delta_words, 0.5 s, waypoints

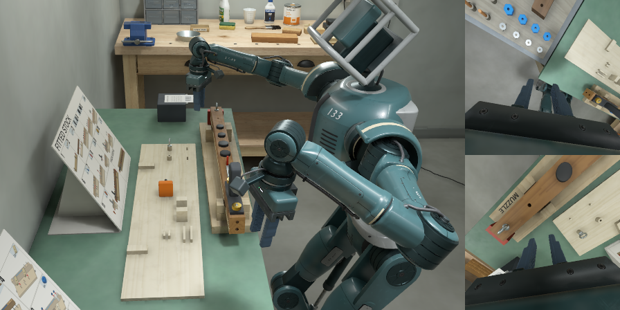R -94 730 1754, 0 100 0, -36 0 -93, 26. L 75 619 855, -15 99 5, -38 -10 92, 36. Base. Camera 1733, 1 47 88, 100 -3 0

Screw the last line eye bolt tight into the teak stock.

R left 31 down 17 near 28 ccw 37 L right 0 B500500500
